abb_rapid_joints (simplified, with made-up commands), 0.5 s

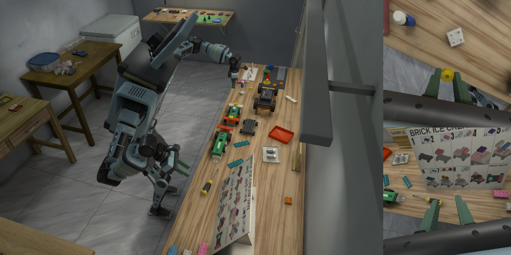R joints 7 51 57 130 -101 93 -3, 373 -492 255, 67 15 -72, 22 -98 0, 32. L joints 104 74 -92 89 -93 78 24, 474 515 75, 0 0 -100, 16 -99 0, 24. Torso joints 421. Base. Camera 595 -1219 1127, -20 74 -64, 97 22 -4
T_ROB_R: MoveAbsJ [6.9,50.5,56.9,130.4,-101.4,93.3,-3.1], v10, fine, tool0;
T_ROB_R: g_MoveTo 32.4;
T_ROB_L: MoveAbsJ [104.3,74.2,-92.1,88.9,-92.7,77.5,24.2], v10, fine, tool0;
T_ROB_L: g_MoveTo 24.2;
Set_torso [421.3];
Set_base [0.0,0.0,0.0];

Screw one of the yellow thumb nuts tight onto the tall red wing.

T_ROB_R: MoveAbsJ [6.8,50.3,56.7,130.4,-101.6,93.1,-3.3], v10, fine, tool0;
T_ROB_L: MoveAbsJ [108.3,68.1,-90.7,104.2,-94.2,84.2,47.3], v300, fine, tool0;
T_ROB_L: g_MoveTo 16.0;
Set_torso [422.8];
Set_base [0.0,-0.1,0.0];
